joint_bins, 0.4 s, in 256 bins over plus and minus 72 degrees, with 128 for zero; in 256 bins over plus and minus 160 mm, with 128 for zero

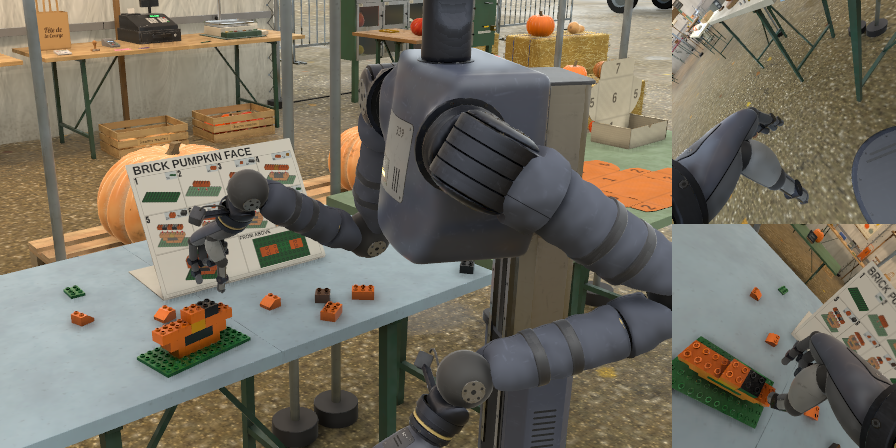R joints -2 24 -13 132 -11 -110 65, 400 -298 915, 0 2 -100, 62 -79 -1, 31, tips 15 14 124, 15 76 126, 7 44 67, -10 40 58, -21 39 53. L joints -60 6 6 136 6 -43 6, 186 250 795, -6 -2 -100, -100 -6 6, 96, tips 15 12 123, 21 -106 124, 4 -106 125, -13 -107 122, -28 -104 102. Torso joints 769. Base. Camera 416 1112 1523, -17 -93 -34, -98 18 0

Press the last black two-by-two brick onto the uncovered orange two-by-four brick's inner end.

101 144 172 132 161 151 111 89 128 129 128 128 128 128 128 128 131 128 129 131 128 128 129 128 128 128 128 129 128 128 255 128 128 128 128 128 128 128 128 128 128 128 128 128 128 128 128 128 128 128
